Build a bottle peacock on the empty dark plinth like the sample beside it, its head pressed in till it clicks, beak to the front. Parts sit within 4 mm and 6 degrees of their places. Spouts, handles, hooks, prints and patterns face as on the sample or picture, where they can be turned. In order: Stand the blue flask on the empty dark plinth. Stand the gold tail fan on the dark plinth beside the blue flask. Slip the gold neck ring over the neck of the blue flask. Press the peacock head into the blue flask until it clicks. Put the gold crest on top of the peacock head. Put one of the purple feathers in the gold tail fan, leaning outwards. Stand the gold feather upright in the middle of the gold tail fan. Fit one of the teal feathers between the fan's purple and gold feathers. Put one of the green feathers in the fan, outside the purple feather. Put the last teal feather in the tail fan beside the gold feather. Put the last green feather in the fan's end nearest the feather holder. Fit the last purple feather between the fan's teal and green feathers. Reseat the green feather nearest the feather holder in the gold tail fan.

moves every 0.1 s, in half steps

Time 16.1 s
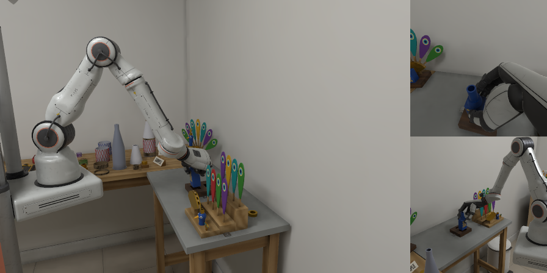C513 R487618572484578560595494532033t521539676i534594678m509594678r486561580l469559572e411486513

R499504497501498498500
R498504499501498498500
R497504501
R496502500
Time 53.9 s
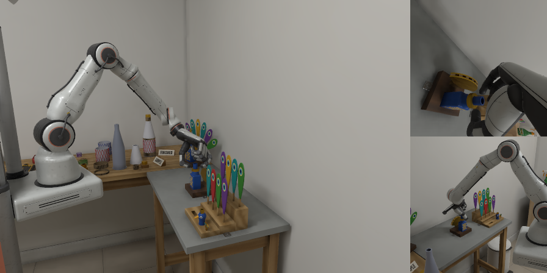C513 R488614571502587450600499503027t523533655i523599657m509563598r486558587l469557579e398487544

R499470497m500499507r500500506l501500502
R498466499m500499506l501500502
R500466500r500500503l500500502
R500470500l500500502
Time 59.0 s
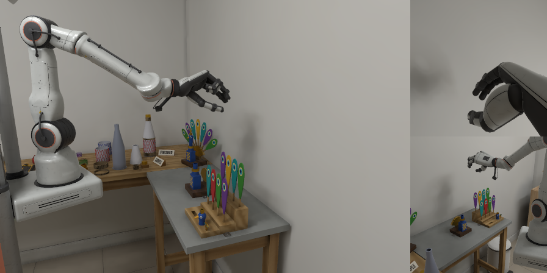C513 R516535534584554502535442573039t521536677i533597678m509597678r486557594l469556585e360470508

R475582466490476524500
R474586464487478525500
R473586461487482525500
R473584456489484526500
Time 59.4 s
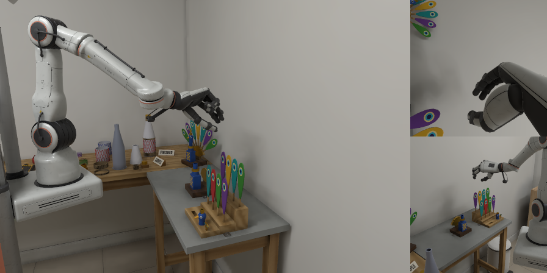C513 R509554526572568510532455583039t521536677i533597678m509597678r486557594l469556585e368470506

R474582455489488526500
R475584453487490525500
R475580453485490524500
R476582451485492524500
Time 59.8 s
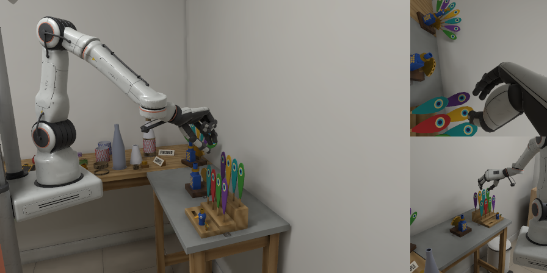C513 R503573516558581509531468589039t521536677i533597678m509597678r486557594l469556585e377472503

R478580452487494525500
R482582452485496524500
R487582452486496522500
R491584452487498520500
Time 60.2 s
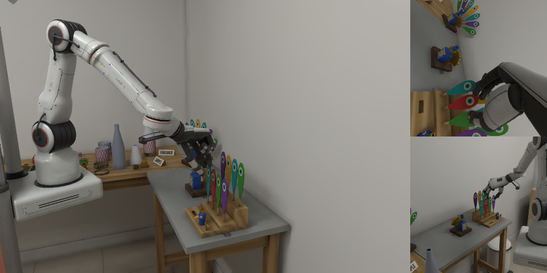C513 R498592505542590503531482593039t521536677i533597678m509597678r486557594l469556585e388475498

R494586452485498519500
R495586454485498519500
R498580461487500516500
R498574470491500513500
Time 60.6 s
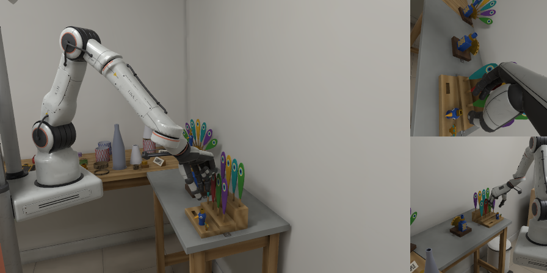C513 R496610495530595496531494595039t521536677i533597678m509597678r486557594l469556585e400481492

R500568479493500510500
R499560488494500506500
R502550496
R502538501
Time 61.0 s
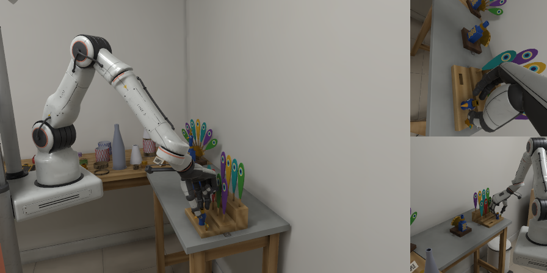C513 R496626491523597492531500595039t521536677i533597678m509597678r486557594l469556585e409488489

R501524503
R499512502
hold
R499500502
